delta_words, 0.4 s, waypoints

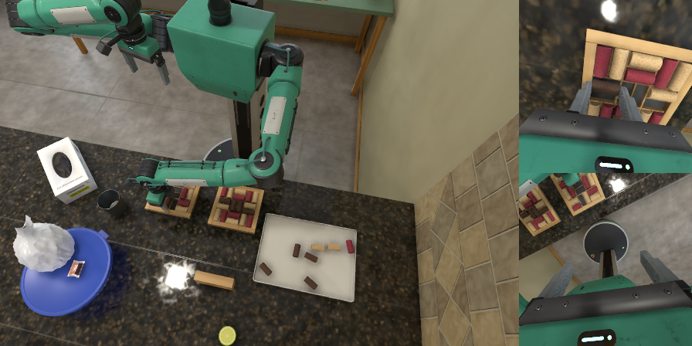R -327 615 694, 0 100 0, -89 0 45, 110. L -344 1009 455, -1 100 -1, 20 2 98, 44. Base. Camera 1049, 0 87 50, 100 0 0

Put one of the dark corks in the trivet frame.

R right 1 ccw 1 L down 4 cw 1 open 15 B501501500
